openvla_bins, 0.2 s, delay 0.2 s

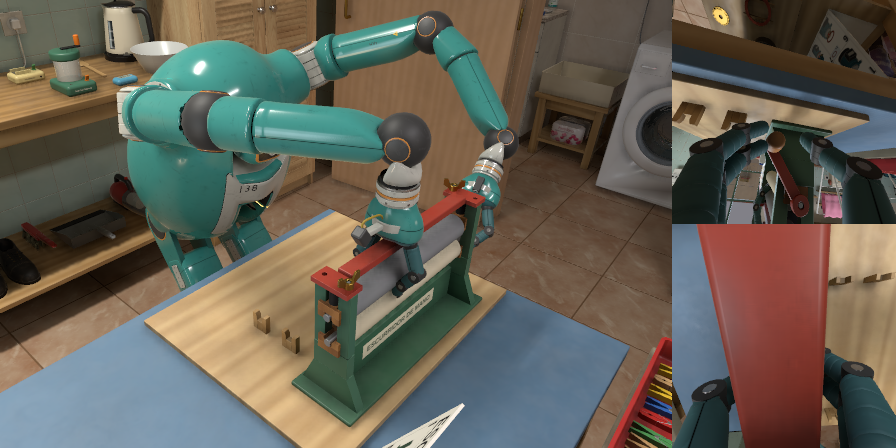R 79 89 835, -4 84 53, -75 -38 55, 21, tips 0 -19 145, 12 19 145, -12 19 145. L 245 34 1111, -44 88 -18, 86 36 -38, 34, tips 0 26 146, 12 -25 147, -12 -25 146. Base. Camera 671, 3 -85 -53

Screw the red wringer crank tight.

128 128 128 128 128 128 12 128 128 128 128 128 128 128 128 128 146 138 114 82 155 84 68 128 128 128 128 128 128 128 128 128 128 128 128
